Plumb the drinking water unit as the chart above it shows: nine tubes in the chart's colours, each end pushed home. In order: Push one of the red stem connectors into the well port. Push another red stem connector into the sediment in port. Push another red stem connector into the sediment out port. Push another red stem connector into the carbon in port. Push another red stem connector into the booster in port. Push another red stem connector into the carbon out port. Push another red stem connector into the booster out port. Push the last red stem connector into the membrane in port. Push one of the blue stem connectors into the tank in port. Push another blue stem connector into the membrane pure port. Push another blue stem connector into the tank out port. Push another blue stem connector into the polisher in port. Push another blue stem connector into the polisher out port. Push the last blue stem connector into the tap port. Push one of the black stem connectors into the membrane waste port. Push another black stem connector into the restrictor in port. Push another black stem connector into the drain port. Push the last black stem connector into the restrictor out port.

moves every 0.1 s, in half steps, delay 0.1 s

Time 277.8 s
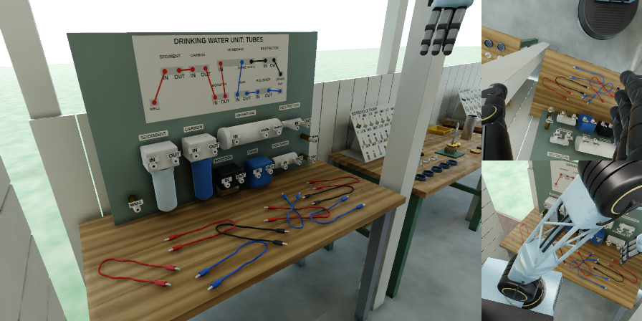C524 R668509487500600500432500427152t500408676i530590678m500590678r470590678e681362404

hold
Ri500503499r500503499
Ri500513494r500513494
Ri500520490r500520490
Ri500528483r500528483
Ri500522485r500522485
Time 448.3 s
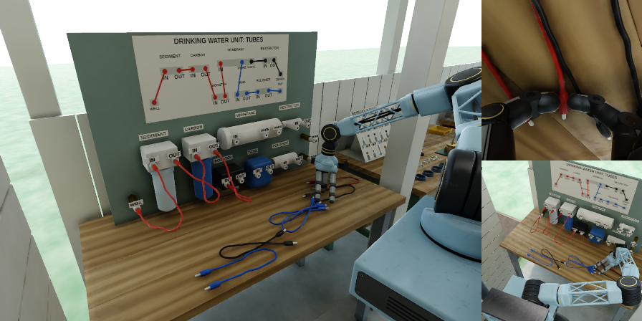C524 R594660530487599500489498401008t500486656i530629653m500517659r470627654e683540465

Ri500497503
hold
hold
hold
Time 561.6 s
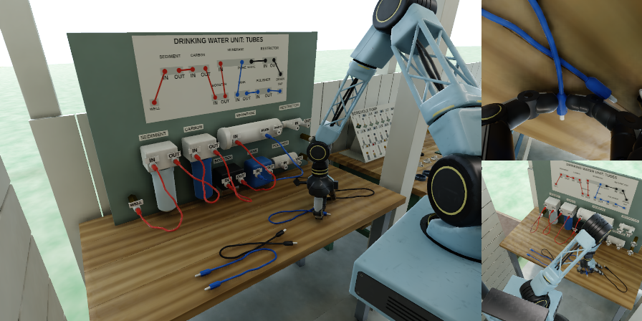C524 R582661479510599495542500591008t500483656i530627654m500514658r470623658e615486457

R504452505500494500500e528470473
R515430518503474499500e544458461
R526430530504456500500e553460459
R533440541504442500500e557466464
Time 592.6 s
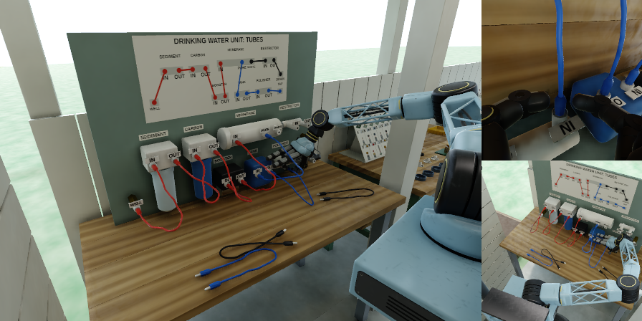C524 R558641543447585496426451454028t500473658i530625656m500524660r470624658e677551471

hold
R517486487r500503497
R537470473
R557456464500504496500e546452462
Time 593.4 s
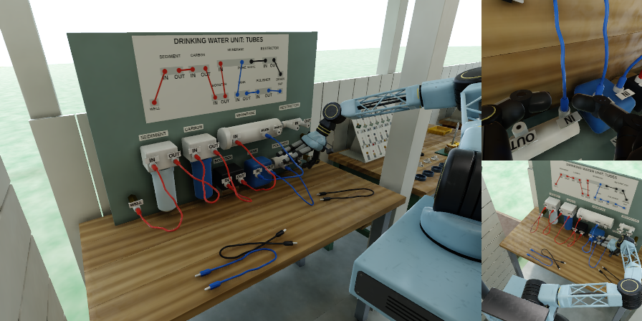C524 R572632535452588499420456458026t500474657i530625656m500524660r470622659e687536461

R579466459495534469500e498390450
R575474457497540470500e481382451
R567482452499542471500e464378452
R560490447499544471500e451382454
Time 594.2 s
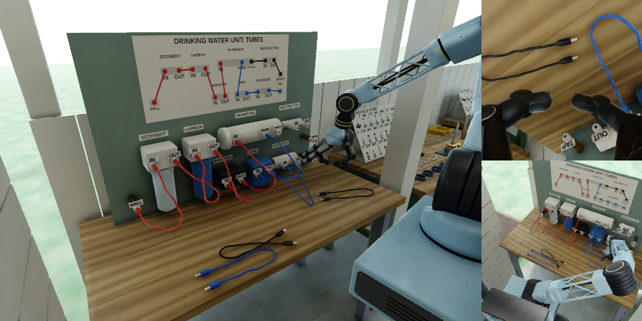C524 R602624515493599512401491512026t500474657i530625656m500523660r470622659e677491441

R573500422494534480500e471442455
R570500423493528484500e482452456
R557500436493522489500e491466464
R543500451495516492500e495476474
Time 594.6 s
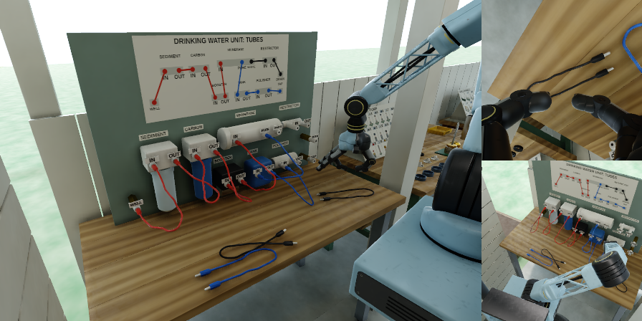C524 R619624498510599508408506539026t500474657i530625656m500523660r470622659e670476430

R525500473496508495500e498490487
hold
hold
hold
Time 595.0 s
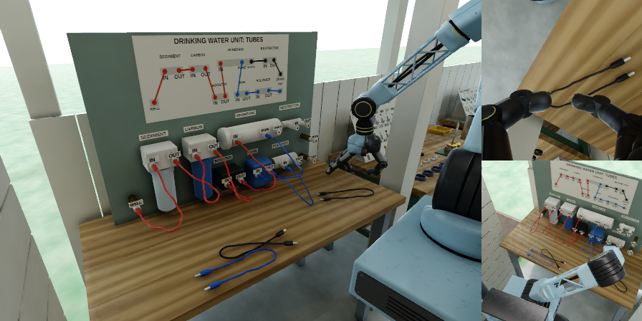C524 R624624493513599506410509543026t500474657i530625656m500523660r470622659e670475428

R498500499
hold
R497500498
R476502485500492500500
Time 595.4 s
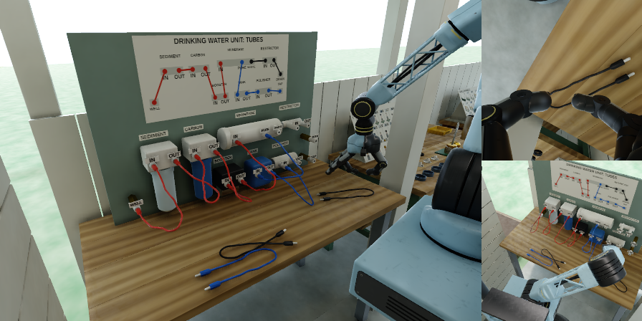C524 R623624493513599505410510543026t500474657i530625656m500523660r470622659e670475428

R450506470500484500500
R425510454502468501500e475496511
R413514447502458501500e475498515
R407514441501448503500e472500518
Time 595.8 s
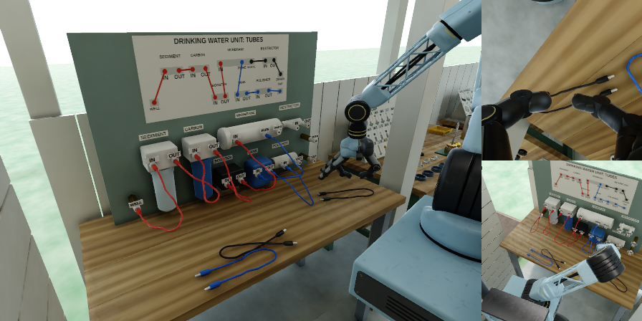C524 R612625486512599508405509529026t500474657i530625656m500523660r470622659e666474429

R403514441499446502500e469502524
R401514440501442503500e469506528
R399516439501442503500e466510533
R400516437500442504500e464514537
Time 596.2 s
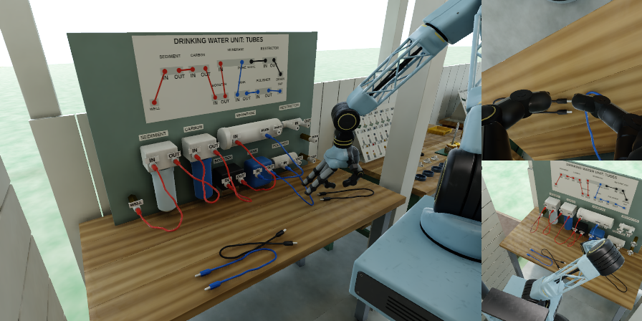C524 R593628474507599512401509490026t500474657i530625656m500523660r470622659e660474434

R397516438498440503500e461518542
R399514439498440503500e459522545
R399514439499442502500e454526549
R401514440499442502500e449528549
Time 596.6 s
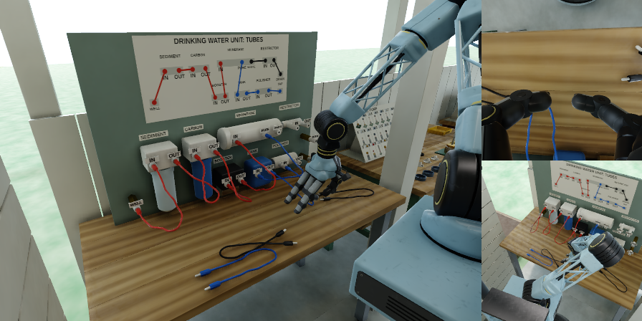C524 R572632462501599513413507450026t500474657i530625656m500523660r470622659e651477442

R400516437498442503500e444532550
R400514437498442503500e439534550
R400512437498444503500e435536549
R399512439498444503500e429538548
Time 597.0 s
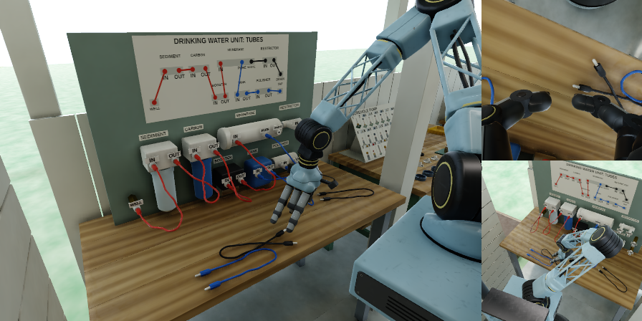C524 R552634449494599511441506420026t500474657i530625656m500523660r470622659e639484452

R401514440498442503500e424542545
R401514440496442502500e420544543
R399512439496444502500e418546539
R399510439497444501500e414548534
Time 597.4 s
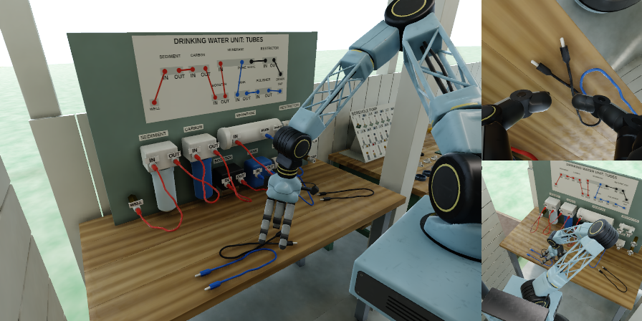C524 R532637437490599506477504403026t500474657i530625656m500523660r470622659e623492462

R399508439499444502500e412550529
R399508439497442501500e410550525
R399508439497442501500e408552521
R398508441497444501500e408554517
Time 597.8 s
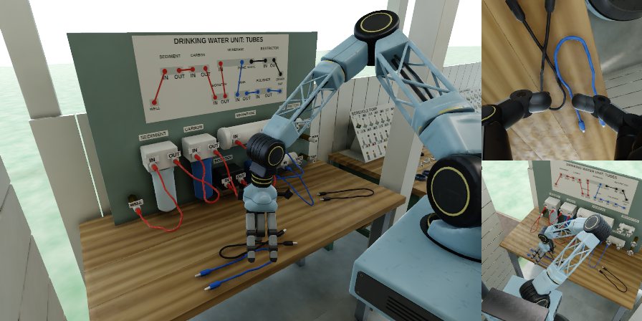C524 R508639422489599499523502403026t500474657i530625656m500523660r470622659e599504469

R398506441497446501500e407556511
R401506443497446501500e408556505
R405510445497448501500e410558502
R410514448499452502500e413556497
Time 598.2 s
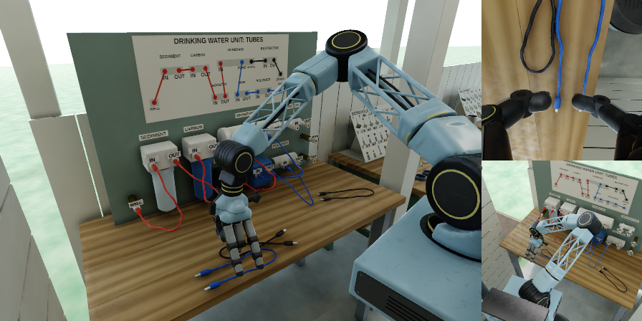C524 R488641411491599493558500418026t500474657i530625656m500523660r470622659e580516470

R419518453499456502500
R440528464499466502500
R462536477499478502500
R485526491
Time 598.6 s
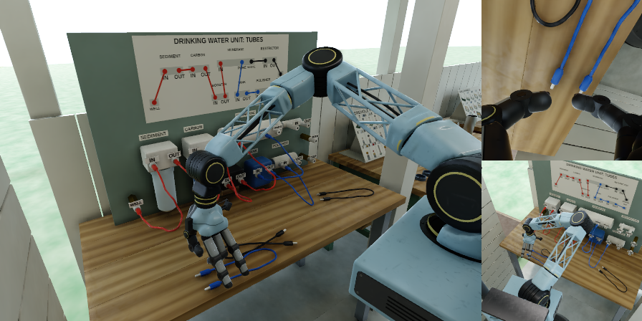C524 R476645403492599490575499434026t500474657i530625656m500523660r470622659e568524469

hold
hold
R500500500500500500500
hold
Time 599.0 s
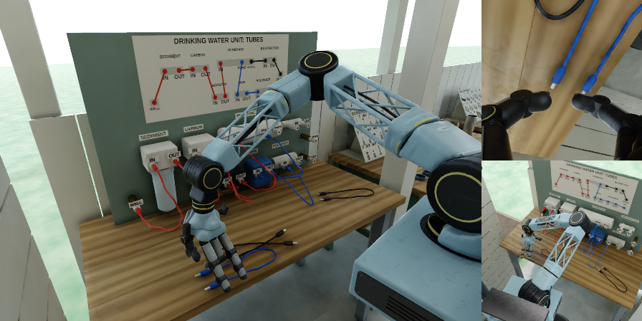C524 R475647403492599490577500436026t500474657i530625656m500523660r470622659e565527468

hold
R509520508
R516540517e507522511
R513552517e503534514
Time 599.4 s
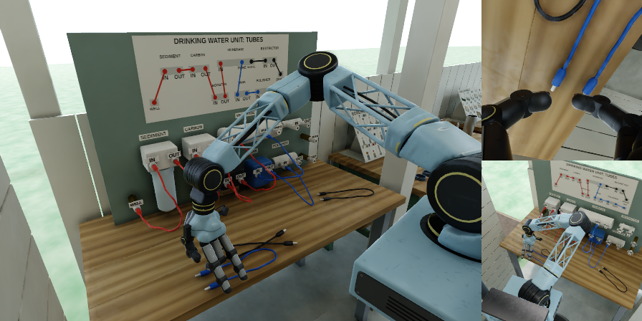C524 R476650403492599490577500436026t500474657i530625656m500523660r470622659e565527468

R507548511e497532510
R504542505e492524505
R502536501e490520501
R502520501e495514501
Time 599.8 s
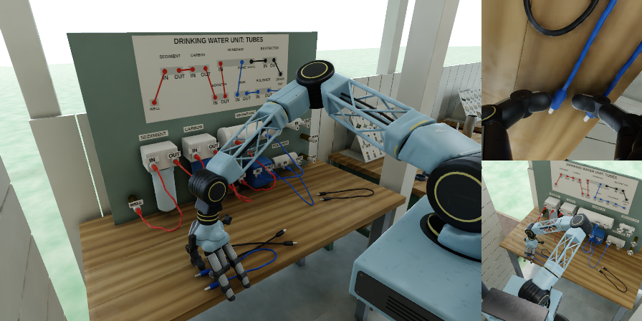C524 R477660405492599490577499436026t500474657i530625656m500523660r470622659e564534471

hold
Rt500500501
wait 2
Rt500502501m500498501r500503498
Rt500504501m500496501
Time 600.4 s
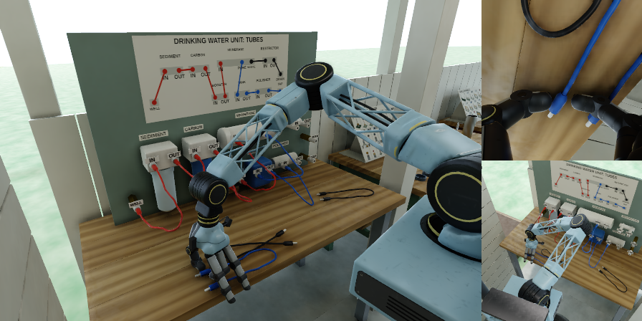C524 R477661405492599490577500436024t500475657i530625656m500523659r470622659e564535471

hold
Rt500503501m500496501
Rt500503501m500496501
R499504497m500496501
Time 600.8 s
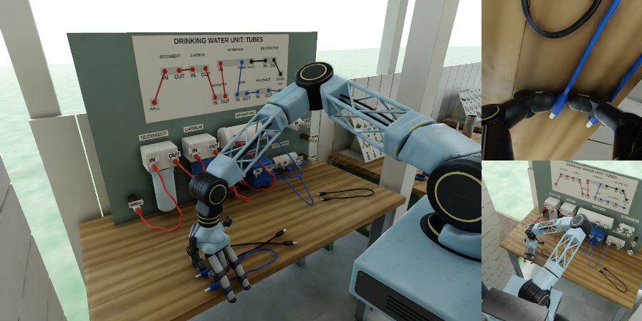C524 R477661406492599490577500436016t500479657i530625656m500518659r470624657e564535471

Rt500498500m500500501
Rt500504498i500496503m500491496r500497503
Rt500510494i500493506m500482490r500493506
Rt500515492i500493506m500476485r500493506
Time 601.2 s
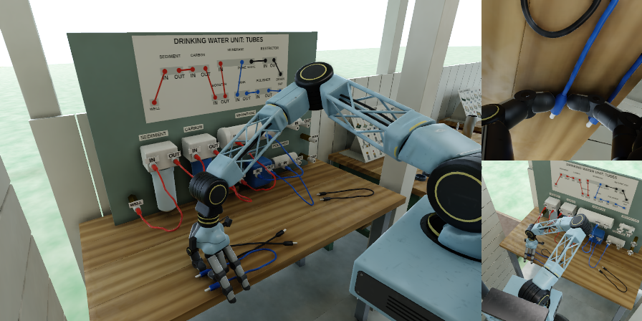C524 R477661406492599490577500436011t500480656i530622659m500514658r470622659e564535471

Ri500492506m500479487r500492506
R501502498t500516493i500492506m500478487r500492506
Ri500492506r500492506
Ri500492505m500477487r500492505
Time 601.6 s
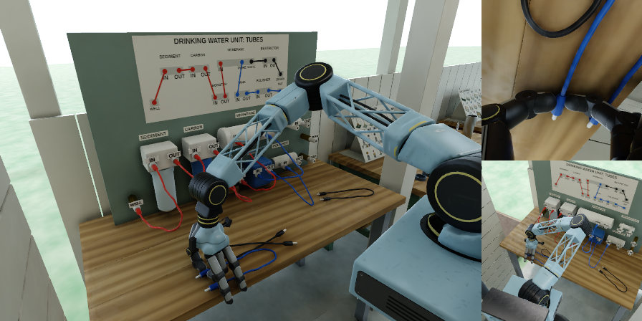C524 R477661406492599490577500436009t500481656i530614666m500514658r470614666e564535471

Ri500492505r500492505
Ri500507495m500477486r500509494
Ri500514489r500515489
Ri500514489r500514489
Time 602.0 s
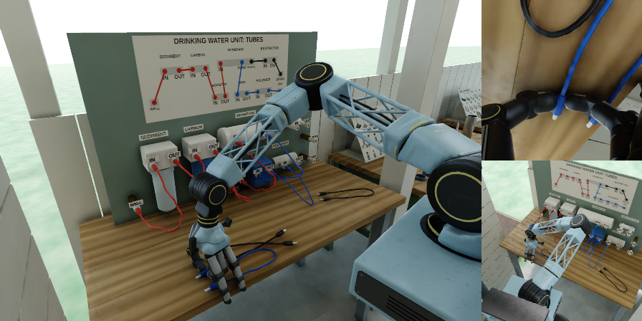C524 R477661405492599490577500436009t500482656i530614666m500514658r470613667e564535471

Ri500512490r500510491
Ri500505496
Ri500501499
Ri500498502
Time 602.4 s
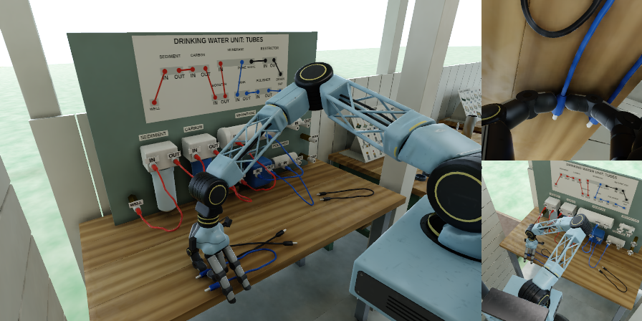C524 R477661405492599490577500436009t500482656i530627655m500514658r470625656e564535471

hold
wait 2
R503474499
R504442500500504500500
R511412509502512501500e536436494
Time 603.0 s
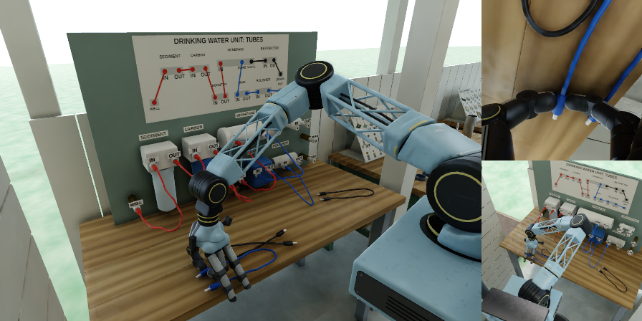C524 R477658405492599490577500436009t500482657i530625656m500514659r470626656e564534471

R518402516501522503500e555432498
R526398523501532503500e566422495
R533396527501540503500e571412487
R538394530501544503500e576406478
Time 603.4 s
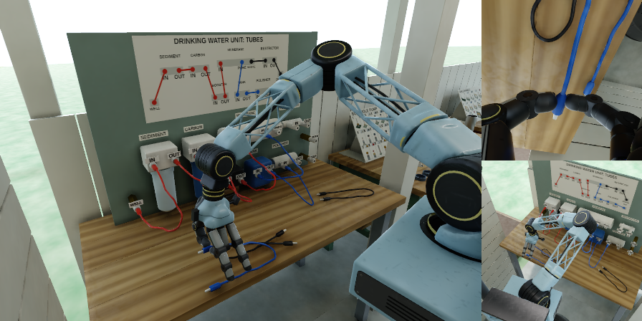C524 R482636410488599493561502421009t500482657i530625656m500514659r470626656e578515469

R543396533501544503500e583410475
R556408543502544501500e593420477
R569424551498542499500e605434482
R582440561495538497500e617450489
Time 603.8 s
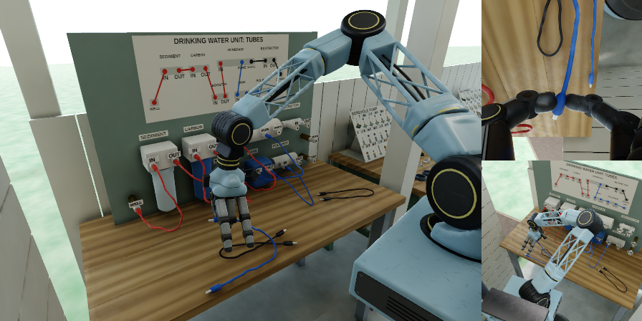C524 R491619417485599498537504407009t500482657i530625656m500514659r470626656e591501465

R590454568492534498500e622466492
R593470570490530497500e625482494
R596478570490526497500e625494494
R597486571489524495500e625504494
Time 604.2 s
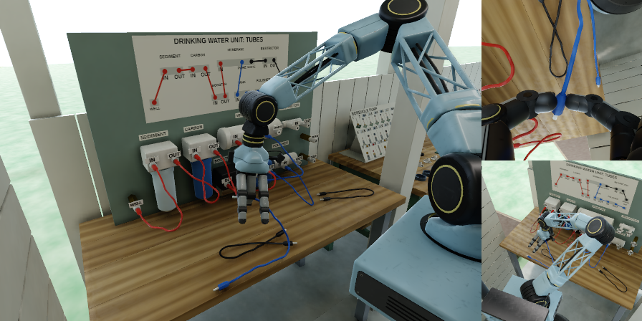C524 R511609432485599496513498401009t500482657i530625656m500514659r470626656e623493462

R599490572488522497500e624512493
R598496573488520497500e622520492
R599500572489520498500e618524487
R598504569488518497500
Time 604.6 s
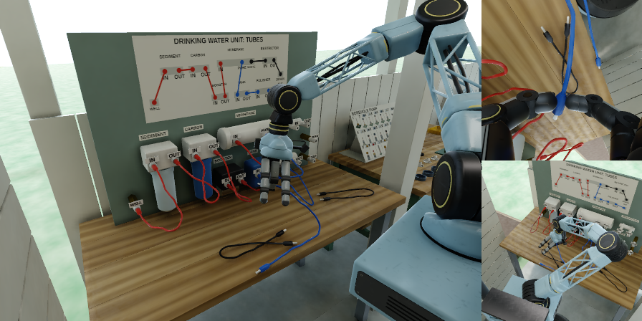C524 R529608444485598490500490400009t500482657i530625656m500514659r470626656e642495461

R599504569487516499500
R598508569487516499500e604536479
R597510571488516500500e596538476
R597512571489516498500e588538474
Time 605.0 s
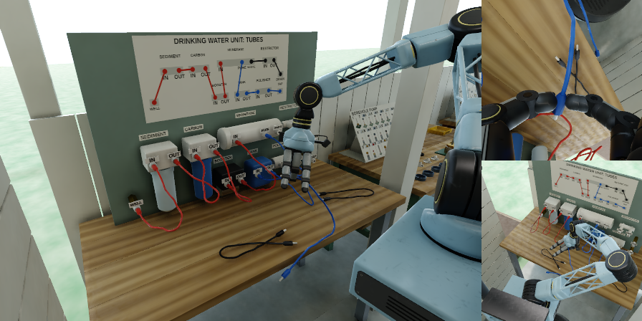C524 R549609458484597483488481403009t500482657i530625656m500514659r470626656e665501457

R596512572488516500500e582538473
R595512574488516500500e575538473
R592516577488516500500e566538477
R589518577488518500500e555538479
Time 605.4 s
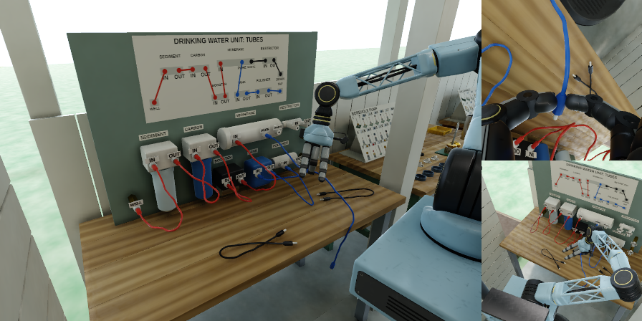C524 R568611473480595477478473406009t500482657i530625656m500514659r470626656e683510452

R587520581491520499500e548536482
R582522585493520500500
R575526588495522501500
R566532592495524501500
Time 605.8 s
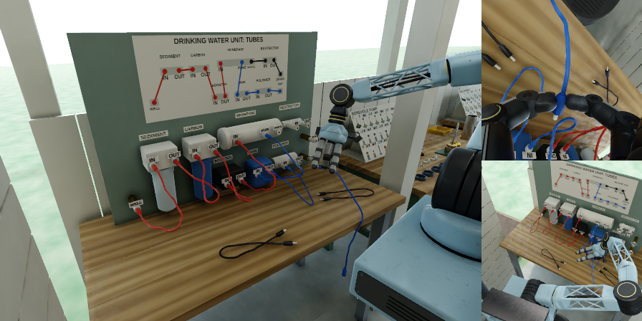C524 R585615490476593474466466412009t500482657i530625656m500514659r470626656e694518448

R557536595497526501500e512536507
R539542598500528500500e500540519
R521548601505530499500e489534526
R497554598509532496500e470526538
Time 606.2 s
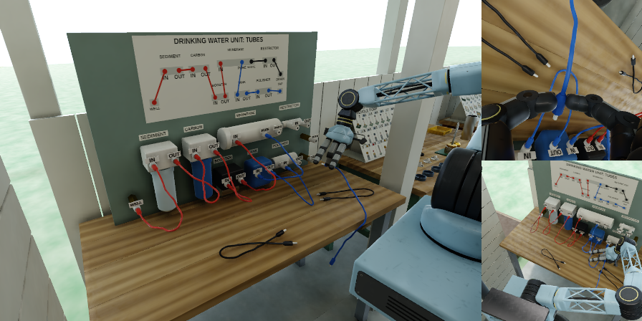C524 R595623509470592476450463421009t500482657i530625656m500514659r470626656e697526449

R477556596510532495500e457518544
R464554590511530493500e449514546
R461550588513526494500
R462542582513524494500
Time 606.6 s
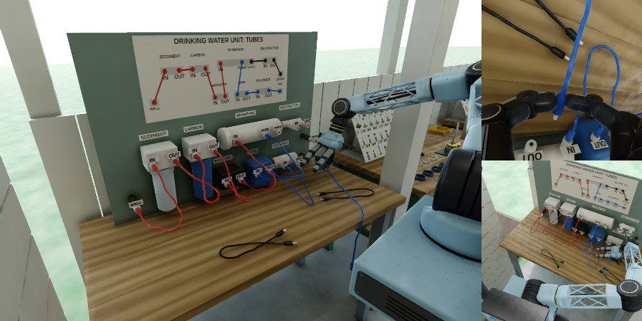C524 R591635529469594487433469432009t500482657i530625656m500514659r470626656e690532458

R462536578510520495500
R461524568508514495500e449516537
R465514554505508499500
R476504532
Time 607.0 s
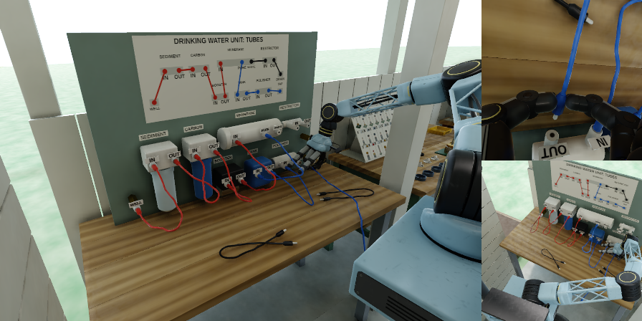C524 R584641544471596495425474439009t500482657i530625656m500514659r470626656e679535466

hold
hold
hold
hold
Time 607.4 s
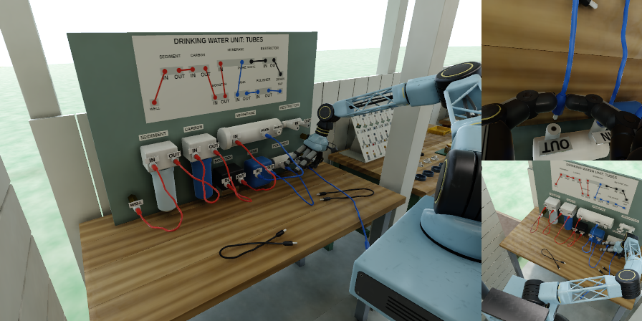C524 R582642546471596497424475440009t500482657i530625656m500514659r470626656e676537468

R495500509504496498500
R492498516508490495500
R488498521508488495500
R493498519507490497500
